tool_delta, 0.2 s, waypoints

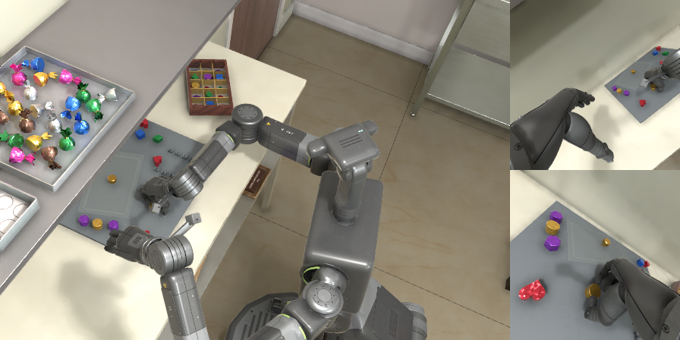R -105 1473 1014, 0 100 0, -80 0 61, 14, tips 17 26 107, 17 66 108, 6 44 73, -10 40 66, -21 39 59. L -110 1229 714, -1 98 18, 83 11 -54, 96, tips 15 12 123, 21 -106 124, 4 -106 125, -13 -107 122, -28 -104 102. Base. Camera 1495, 11 77 62, 99 -13 0

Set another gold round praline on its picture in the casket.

R500500500500500500495t500502499i501496499m500500497r500500497l500500497 L500500500500500500500 B500500500
